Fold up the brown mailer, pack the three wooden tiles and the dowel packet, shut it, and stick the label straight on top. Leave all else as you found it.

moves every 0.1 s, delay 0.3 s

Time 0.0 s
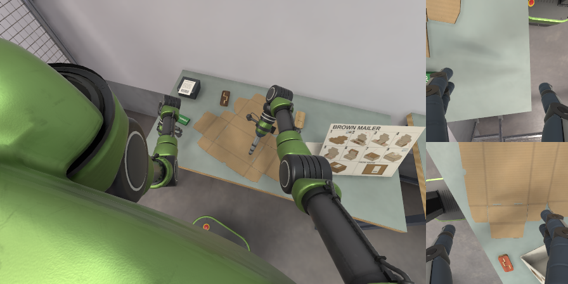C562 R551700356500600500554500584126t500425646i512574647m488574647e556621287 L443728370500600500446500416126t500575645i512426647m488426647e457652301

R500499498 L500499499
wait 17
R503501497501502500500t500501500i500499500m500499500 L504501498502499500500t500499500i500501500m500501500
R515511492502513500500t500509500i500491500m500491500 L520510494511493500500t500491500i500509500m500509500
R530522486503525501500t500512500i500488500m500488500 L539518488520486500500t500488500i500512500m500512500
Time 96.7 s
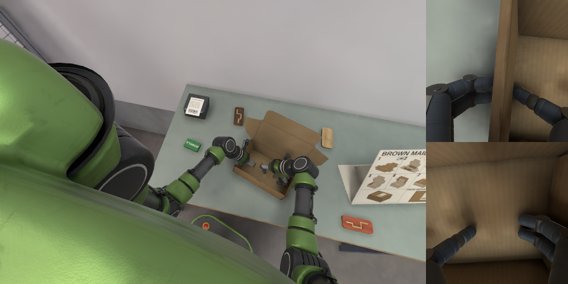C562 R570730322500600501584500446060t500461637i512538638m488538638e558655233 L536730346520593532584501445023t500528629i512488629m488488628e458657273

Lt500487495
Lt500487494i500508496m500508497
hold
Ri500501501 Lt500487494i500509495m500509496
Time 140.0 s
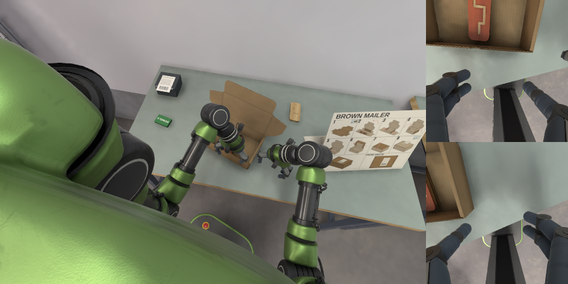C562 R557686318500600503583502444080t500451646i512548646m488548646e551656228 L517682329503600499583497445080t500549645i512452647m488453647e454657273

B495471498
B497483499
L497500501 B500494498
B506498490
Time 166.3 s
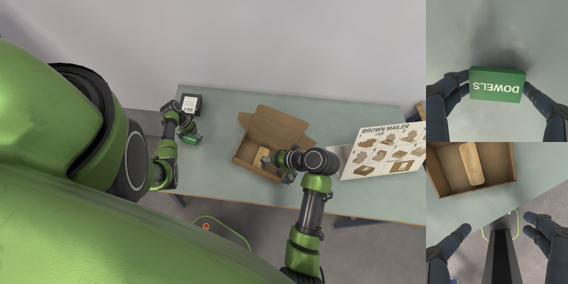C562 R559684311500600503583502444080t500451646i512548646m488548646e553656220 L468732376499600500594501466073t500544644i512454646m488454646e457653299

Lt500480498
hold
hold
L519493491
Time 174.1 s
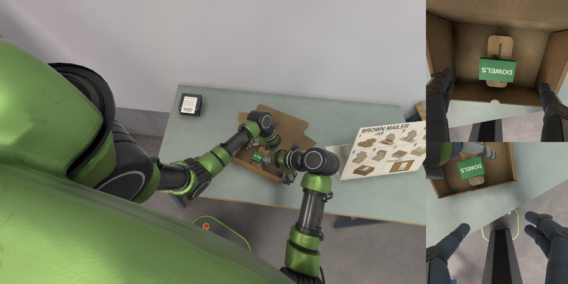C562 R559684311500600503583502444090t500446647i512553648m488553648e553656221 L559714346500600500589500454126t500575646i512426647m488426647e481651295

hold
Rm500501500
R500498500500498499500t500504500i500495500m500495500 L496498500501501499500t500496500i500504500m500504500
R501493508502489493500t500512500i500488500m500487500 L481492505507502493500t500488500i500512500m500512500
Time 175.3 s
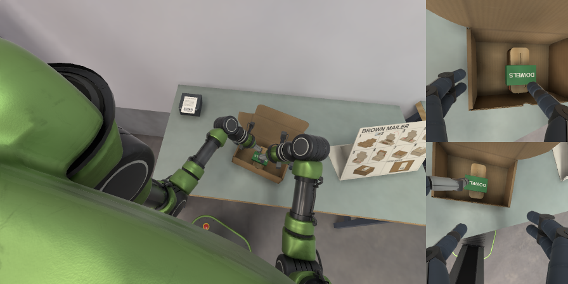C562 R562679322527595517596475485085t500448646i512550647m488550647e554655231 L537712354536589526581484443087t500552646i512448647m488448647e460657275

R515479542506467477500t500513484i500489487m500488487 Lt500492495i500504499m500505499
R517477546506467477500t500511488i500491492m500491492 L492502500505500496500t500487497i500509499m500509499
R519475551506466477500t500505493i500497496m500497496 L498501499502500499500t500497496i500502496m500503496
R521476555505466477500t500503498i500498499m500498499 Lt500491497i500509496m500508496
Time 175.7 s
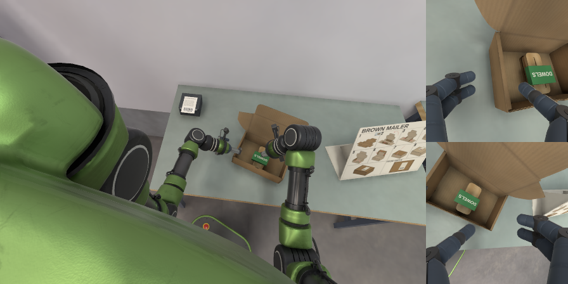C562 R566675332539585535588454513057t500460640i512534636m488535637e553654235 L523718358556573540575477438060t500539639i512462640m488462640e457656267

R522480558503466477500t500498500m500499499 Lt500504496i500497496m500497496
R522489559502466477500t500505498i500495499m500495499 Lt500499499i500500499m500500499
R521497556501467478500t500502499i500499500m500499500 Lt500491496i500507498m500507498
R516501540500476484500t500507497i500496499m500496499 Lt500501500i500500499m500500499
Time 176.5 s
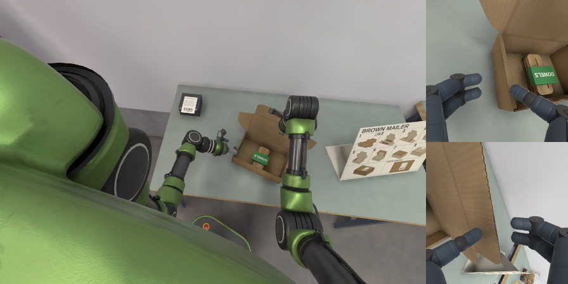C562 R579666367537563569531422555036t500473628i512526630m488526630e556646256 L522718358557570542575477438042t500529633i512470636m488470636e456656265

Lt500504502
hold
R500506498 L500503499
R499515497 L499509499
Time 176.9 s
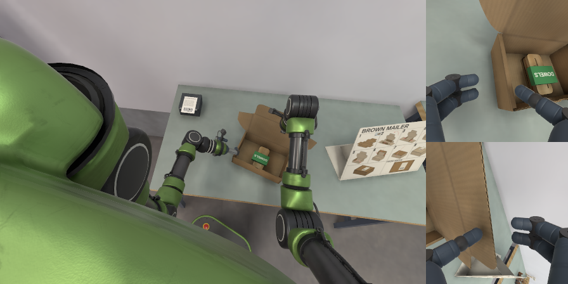C562 R579666368536562570528421555039t500472629i512527630m488527630e556646258 L522718358557570542575477438051t500534633i512466633m488466634e456656265

R499524496 L499513498
R499529497 L499514498
R499525498 L500511498
L500507499
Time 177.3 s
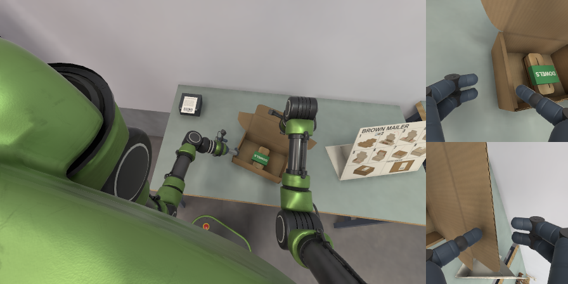C562 R579669368536562570528421555039t500471629i512527630m488527630e556646257 L521720358557570542575477438052t500535633i512466634m488466634e456656265

R500507498
hold
L500500499
hold
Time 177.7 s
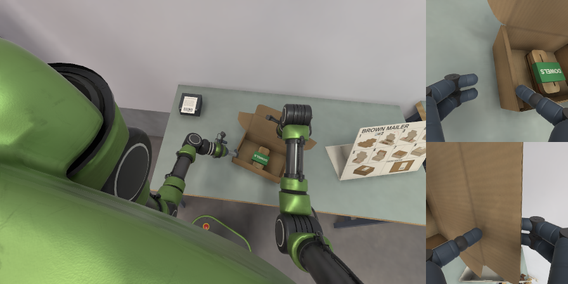C562 R579676368536562570528421555039t500471629i512527630m488527630e555647254 L521724357557570542575477438052t500535633i512466634m488466634e457656267

R500499499
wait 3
L500501499t500501500
L500503499
L500505499
L500506499
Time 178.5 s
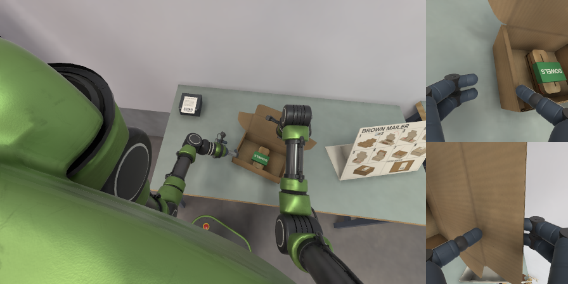C562 R579676368536562570528421555039t500471629i512527630m488527630e556647254 L521724357557570542575477438052t500535633i512466634m488466634e457656267

hold
Lt500499501
hold
hold
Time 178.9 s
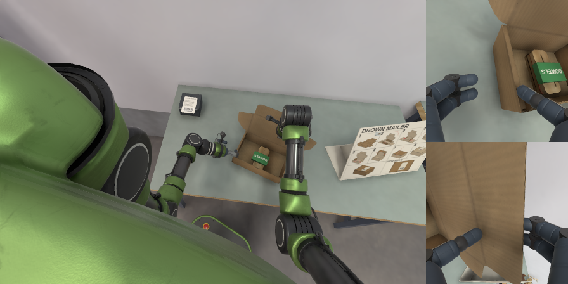C562 R579676368536562570528421555039t500471629i512527630m488527630e556647255 L522724358558570542575476438054t500537632i512466634m488466634e457656268

R493497486501500499500t500504500i500496500m500495500 L500506498
R487494473503500499500 L500507498t500498502
R483495465504500498500t500504500i500496500
R484496467504500498500t500504500i500496500m500495500 Lt500497502
R486499471504500498500t500504500i500495500m500495500
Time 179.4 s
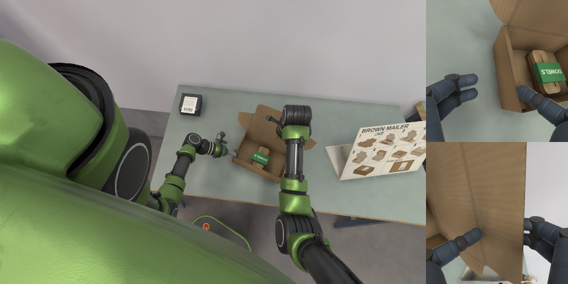C562 R579676367536561570528421555038t500472629i512527630m488527630e556648254 L522724358558570542574475438054t500537632i512466634m488466634e457656268

R487502473504500498500t500504500m500500501
R487504474504500498500t500504500i500495500m500502500 Lt500497501
R487505474504500498500t500504500i500501500
R487506474504500498500t500504501i500501500
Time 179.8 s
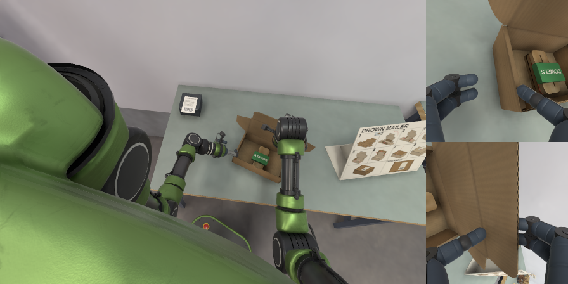C562 R573675357537558573526418551027t500477629i512522630m488521631e553652243 L522724359559570542574475438054t500536633i512466634m488466634e458657269

R487508474504500498500t500504501
R487509474504500498500t500505500
R488511475505500498500t500505500 Lt500496501
R488513476505500498500t500505500
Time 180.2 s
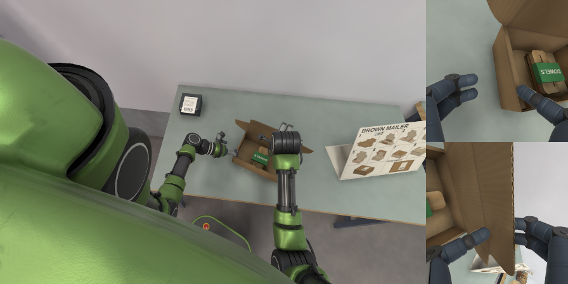C562 R569676349538554575524416548023t500482629i512521631m488523631e552655232 L522724358559570542574475438053t500536633i512466634m488466634e458657269

R489513478505500498500t500505500
R493509486504500498500t500505500
R498504495504500497500t500505500
R504496507507500496500t500502498i500497498m500498499
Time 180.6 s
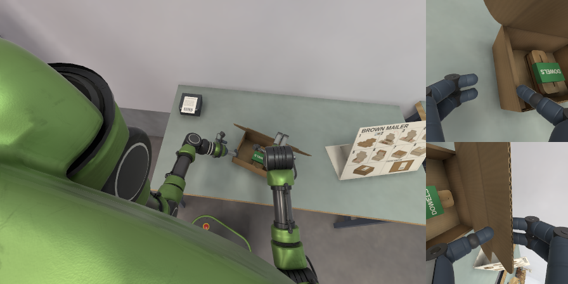C562 R565680340540548578522412543017t500489630i512522631m488523631e552657219 L522724358559570542574475438053t500536633i512466634m488466634e457657269

R508490516510500495500t500506494i500492496m500493497
R511488522513500493500t500511490i500487494m500487495 Lt500496500
R512489523516500492500t500514487i500485492m500485493
R511494522518500491500t500510492i500488494m500489495
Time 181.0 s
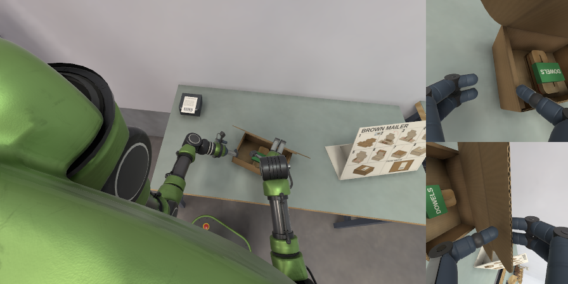C562 R564681338541543580520410539012t500493629i512522631m488523631e552657216 L522724358559570542574475438053t500536633i512466634m488466634e457657269

R510499519520500490500t500511493i500486494m500488495 L500507499
R508505516521500489500t500510495
R508510514521500489500i500485492m500486493
R507514513520500489500t500507498i500484491
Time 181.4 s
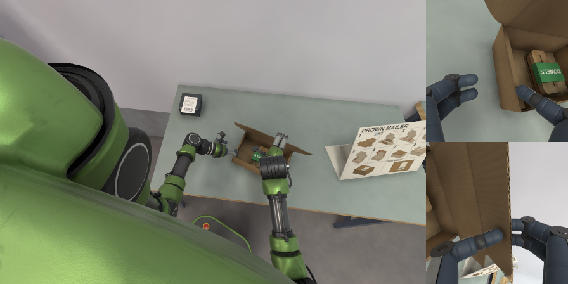C562 R568677347545524586511403521001t500499622i512517629m488517629e552657217 L522724358559570542574475438052t500535633i512466634m488466634e457657269

R507517512520500490500t500504501i500482489m500484490 L500508499
R507521511519499490500t500500506m500483489
R506524511519499490500t500501505i500483491m500484491
R507528512517500491500
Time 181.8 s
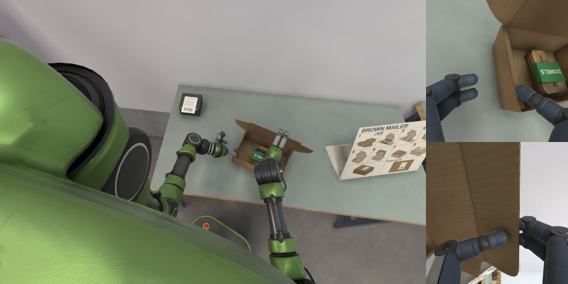C562 R570678351546501589500400501000t500505617i512518631m488519631e552657216 L522724359558570542574475438052t500535633i512466634m488466634e458657270

R507530513515500492500
R506524511510499495500t500497509i500482490m500483491 L500509499
R503516507506499497500
Rt500500505i500479487m500481488 L500509499t500497501
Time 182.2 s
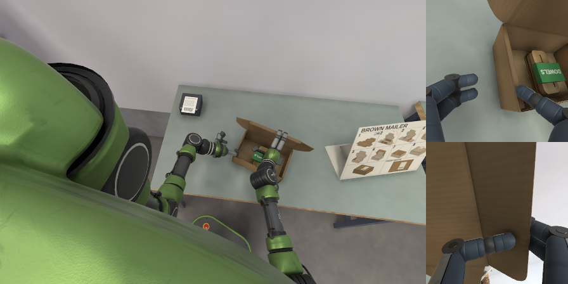C562 R572681355545476586489403479000t500512612i512518631m488518631e552657221 L522724360558569543575475438052t500535633i512466634m488466634e458657271

hold
L500508499t500498501
hold
L500507499
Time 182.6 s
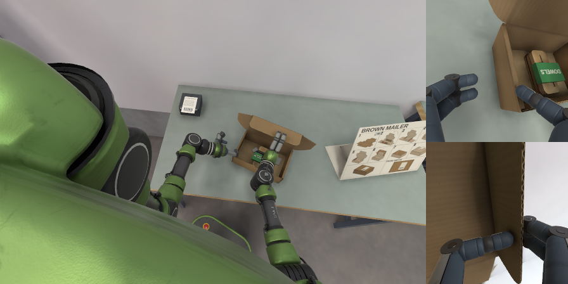C562 R573686357543465583484406469000t500510615i512520634m488520633e551656225 L522724359559569542574475438052t500535632i512466634m488466634e457657269

L500508499
R499501497495500502500t500501502i500489494m500489495 L499502499t500494497i500505497m500505497
R497496491489501505500t500500499i500499500m500499500 L498492500500501502500t500495497
R493491485484501508500t500498500i500501500m500501500 L497480501500502501500t500497499i500501500m500501500
R491487478480500510500t500497500i500502499m500503499 L497469503502504500500t500495498i500503499m500503499
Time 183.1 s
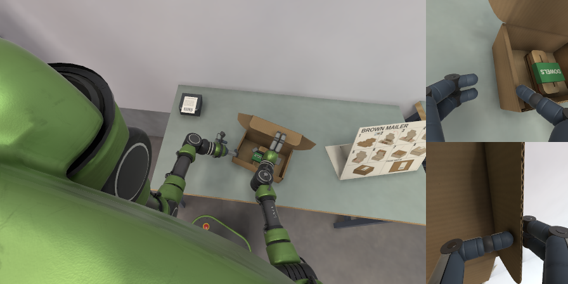C562 R573686357543465583484406469000t500510615i512520634m488520633e551656225 L522724359558570542574475438053t500535633i512466634m488466634e457657269

R489483465478499512500t500496501i500504499m500504499 L495464507509510501500t500499499i500501499m500501499
R487480452478499512500t500486506i500507498m500507498 L494464512516517502500
R489480441484499509500t500477510i500512498m500513500 L495466516522522503500
R496482437490499507500t500473511i500512502m500512504 L495469519524524504500
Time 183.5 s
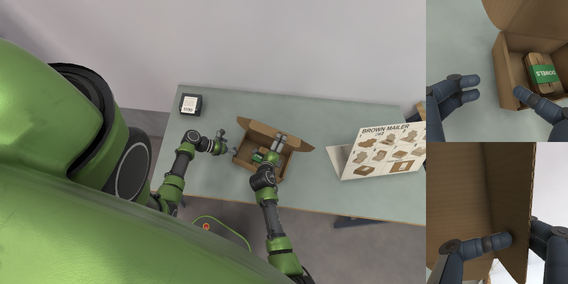C562 R571683351546484587492401486000t500508615i512522634m488522634e551657217 L521718358559570541573476436043t500530630i512470632m488470632e457656267

R512486439493498513500t500476508i500507501m500507502 L493469521524524504500
R527491446493498523500t500483505i500500498m500500498 L492465525524524503500
R538500459492498531500i500496496m500496495 L498463527524525503500
R541509473493497536500t500495501i500495497m500494496 L506465526522523503500
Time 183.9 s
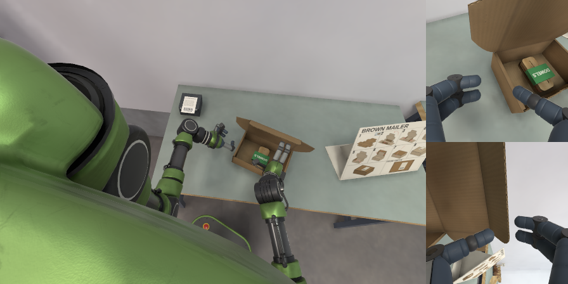C562 R569677331545507589505400505038t500480627i512535634m488535636e553655196 L519706365568561541553499415043t500530629i512471631m488471631e458657273

R544518487494496538500m500496498 L508475519516516502500
R546524496495496538500
R549526502496495538500
R550526505496495539500 L501498500501501500500
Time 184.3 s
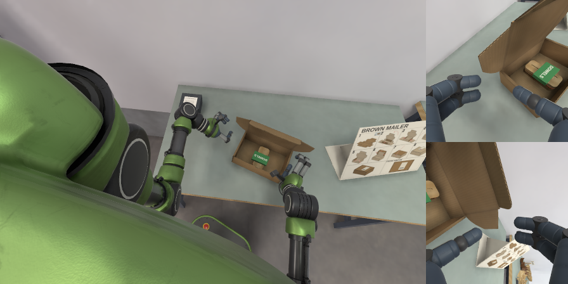C562 R582681320536530588541410515043t500470629i512530631m488530631e545653191 L520694373576553537530522407043t500530629i512471631m488471631e460656284

R548522508496494539500
R542516512496493539500
R532509522495492538500
R521502528495493535500
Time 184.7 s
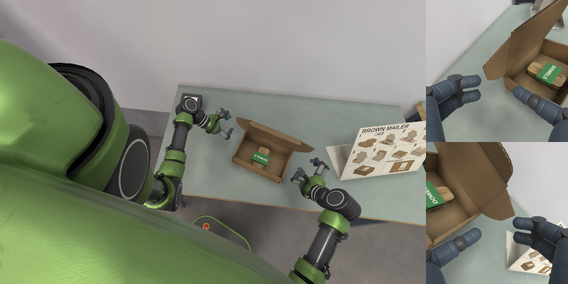C562 R596689321517545588570432521042t500470629i512529631m488529631e545656204 L520693374577552537527525407043t500530629i512471631m488471631e460656284

R510498523496495525500
hold
hold
R499499500
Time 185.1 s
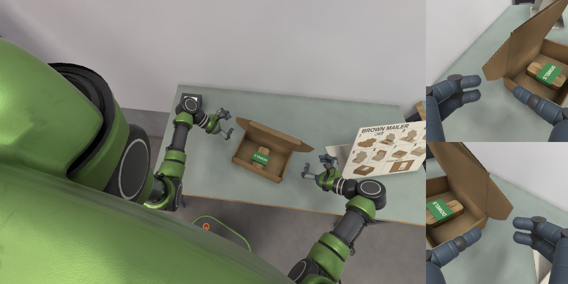C562 R605693328490550586590467530042t500470629i512529631m488529631e562655224 L520693374577553537527525407043t500530629i512471631m488471631e460656284

hold
hold
hold
hold
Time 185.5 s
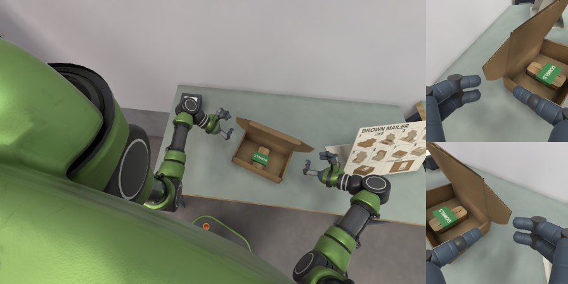C562 R605692330485550585591475532042t500470629i512529631m488529631e567654229 L520693374577552537527525407043t500530629i512471631m488471631e460656284

R502499509495500503500 L508498508495500502500
R503500520491500505500 L517498516491500503500
R501506531490500505500 L526504521491500503500
R498515537492500504500 L531513520493500502500
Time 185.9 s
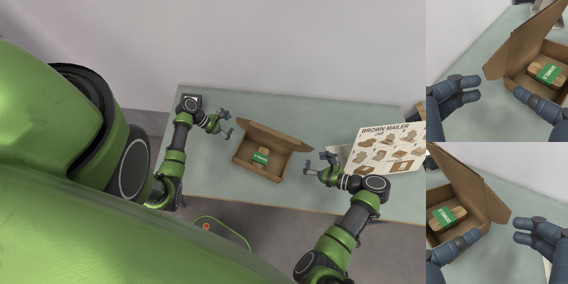C562 R605692331484551584592476532042t500470629i512529631m488529631e568654230 L520693374577553536527524407043t500530629i512471631m488471631e460656285

R495517532 L528516515
R495514523 L521513509
R496507511 L511507503
hold
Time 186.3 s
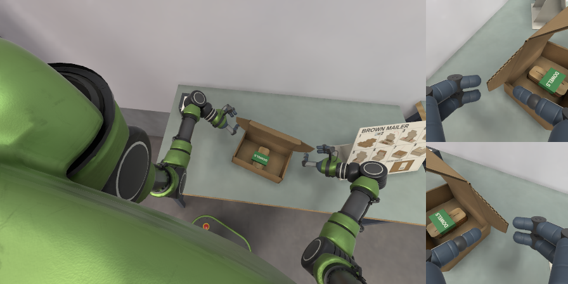C562 R606695340482558579593483534042t500470629i512529631m488529631e573651237 L528696380575558531527517405043t500530629i512471631m488471631e462654294

R499500500
hold
R500500500
hold
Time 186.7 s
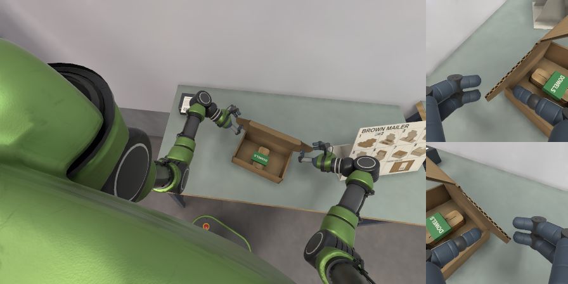C562 R604698344481558579593484534042t500470629i512529631m488529631e575649241 L532698382575558531527516405043t500530629i512471631m488471631e464653298

hold
Rt500504500i500496500m500496500 L500499499t500496500i500504500m500504500
Ri500495500m500495500 Lt500495500i500505500m500505500
Rt500505500i500495500m500495500 Lt500495500i500505500m500505500
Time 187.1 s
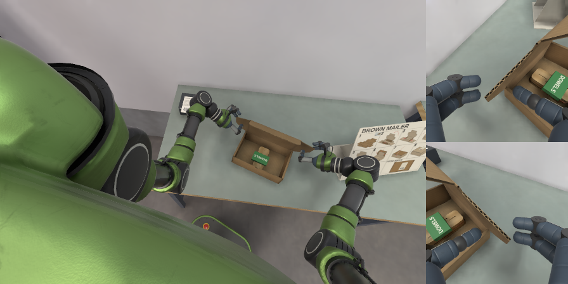C562 R605698344481559579593484534042t500470629i512529631m488529631e575649241 L532699382575558531527516405043t500530629i512471631m488471631e464653298

Rt500504500i500495500m500495500 Lt500495500i500505500m500505500
Rt500504500i500495500m500495500 Lt500495500i500505500m500505500
Rt500504500i500495500m500495500 Lt500495500i500505500m500505500
Rt500504500i500495500m500495500 Lt500495500i500505500m500505500
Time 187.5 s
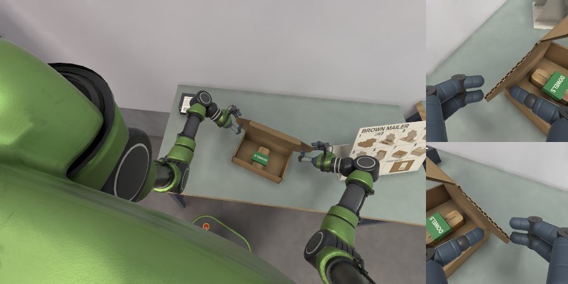C562 R605698344481558579593484534033t500475629i512525631m488525631e575649241 L533699382575558531527516405033t500525629i512475630m488475631e464653298

Rt500504501i500495500m500495500 Lt500495500i500505500m500505500
Rt500504501i500495500m500495500 Lt500495500i500505500m500505500
Rt500505500i500495500m500495500 Lt500495500i500505500m500505500
Rt500505500i500495500m500495500 Lt500495500i500505500m500505500
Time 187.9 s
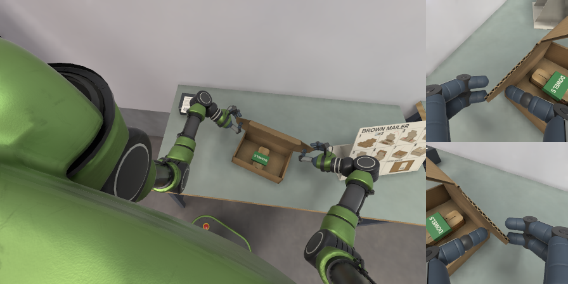C562 R605698344481558579593484534023t500479629i512519631m488519631e575649241 L533699382575558531527516405021t500519629i512481630m488481631e464653298

Rt500505500i500495500m500495500 Lt500500501i500505500m500501500
Rt500505500i500495500m500500499 Lt500501500i500505500
Rt500500499i500495500m500501499 Li500505500m500500499
Rt500500499i500495500 Li500505500
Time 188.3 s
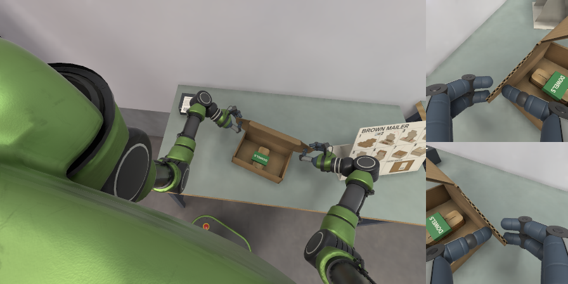C562 R605698344481558579593484534012t500485630i512513631m488514631e575649241 L533699382575558531527516405012t500515630i512487630m488485632e464653298

Ri500495500 Li500505500
Rt500505497i500498498m500496498 Lt500496498i500502499m500503499
Rt500513493i500494495m500491496 Lt500488493i500506496m500509496
Rt500519487i500490492m500485492 Lt500482487i500511492m500515492
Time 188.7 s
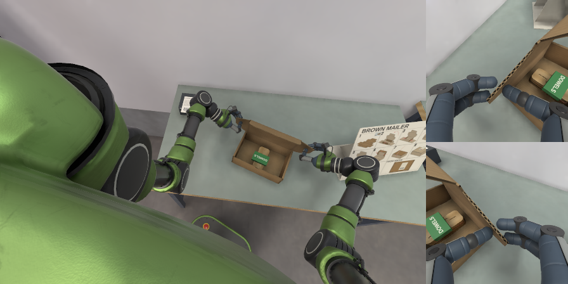C562 R605698344481559579593484534009t500486629i512507631m488516631e575649241 L533699382575558531527516405010t500516630i512492631m488485631e465653298

Rt500517488i500489492m500484491 Lt500483488i500512492m500516491
R499499498500500501500i500487491 L499499498499500500500t500485490i500513492m500515492
R493500492497502506500t500515490m500487493 L498500489493498499500m500513493
R485502486494505511500 L497501479487495498500t500485491
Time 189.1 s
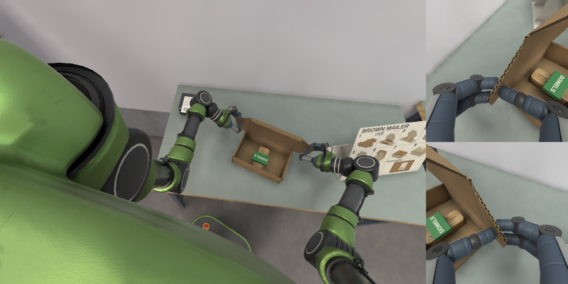C562 R604698344481559579593484534000t500491627i512505629m488512629e575649241 L533699382575558531526516405000t500510626i512496629m488489629e464653298

R477503484495510515500i500487492 L500502472485491496500
R472503486497514515500 L505503470486487494500i500513491
R468504491501516514500i500485491 L512504469490483491500
R466505495505517512500 L517505470493482489500i500516490
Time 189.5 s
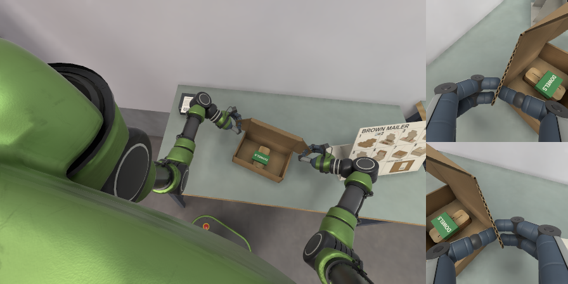C562 R601699341479560577595494530000t500493626i512505629m488509628e573650239 L532699377575560528530506405000t500508626i512496629m488491628e463654294

R466507497508517509500i500482489m500491495 L518507472498483488500
R468510498511514506500 L517510474502486487500i500519489m500509495
R474514494515509500500t500516488i500481491m500491496 L510513476509491488500t500485489i500519490
R479517490518504494500 L504517478515496489500
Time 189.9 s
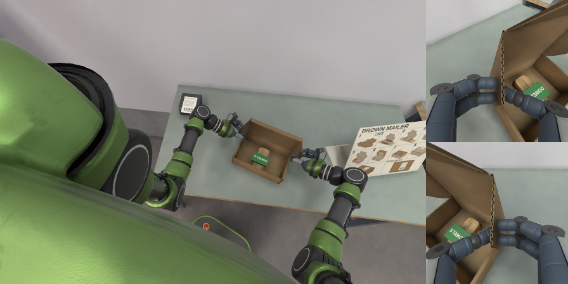C562 R594700340486556581599506514000t500492628i512509629m488508628e567654232 L535700370574557535546494412000t500509627i512492629m488492628e462656286

R483520488520500490500t500517485i500480493m500489494 L499520480519499490500t500483487m500508496
R486523487520499489500 L497522481521501490500
R488526488520498488500 L497525483522501491500
R489528489519499487500 L497528484522501492500
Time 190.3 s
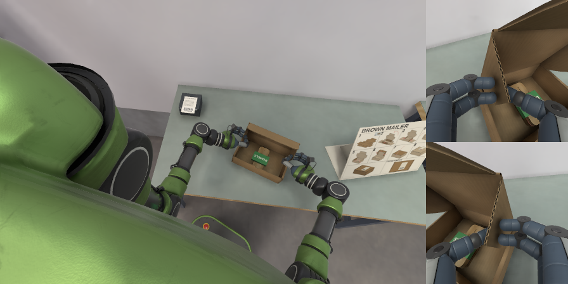C562 R587704337497539592600503502003t500490629i512512628m488508629e557656221 L537704363577539551556496417003t500510629i512488628m488493628e458657272

R489530489519499487500 L497530485522501492500
R489530490518499487500 L497529486521501493500
R491522493513499490500 L498521490516501496500
R493513496 Lt500483485i500520493
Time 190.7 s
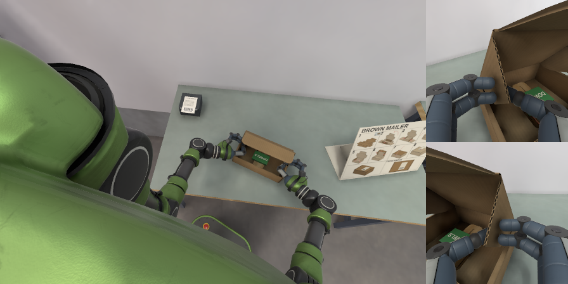C562 R586710334501520598600492501002t500490629i512512628m488508628e556656220 L535711360579520558557507418002t500510629i512489628m488493628e457657270

L502505495
hold
hold
hold
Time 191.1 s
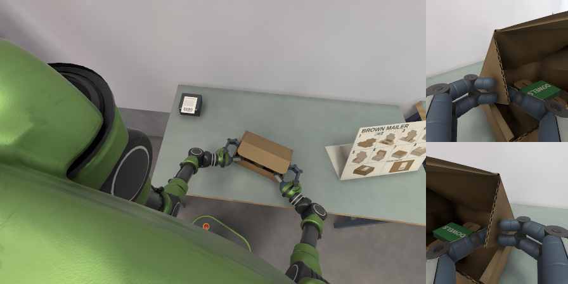C562 R584716331503504600599483498002t500490629i512511627m488508628e558656222 L533716357580505560559516421002t500510629i512489627m488493629e458657273

R497501499499499499500t500510493i500490498m500495497 L502501498500501501500t500490493i500511497m500504498
R499500499500500500500t500501500i500499500m500499500 L500500500500500500500t500499500i500501500m500501500
R500499499t500498500i500501500m500501500 Lt500502500i500499500m500498500
R499499498t500497499i500502500m500503500 L500500498t500503499i500498500m500497500
R493500488499499499500t500496499i500504500m500504500 L495500488t500504499i500496500m500496500
